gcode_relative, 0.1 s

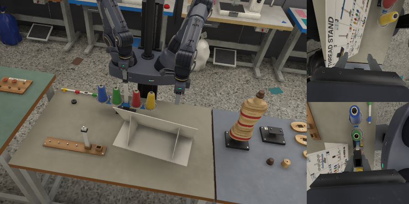R 324 -72 285, 0 0 -100, -100 0 0, 22. L 477 223 318, 0 0 -100, -100 0 0, 60. Base. Camera 1329 175 1099, -71 -6 -70, -14 99 6

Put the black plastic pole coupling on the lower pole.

T1 G91 G1 X-0.1 Y-0.1 Z-1.3 A0.0 B0.0 C0.0 S0.1
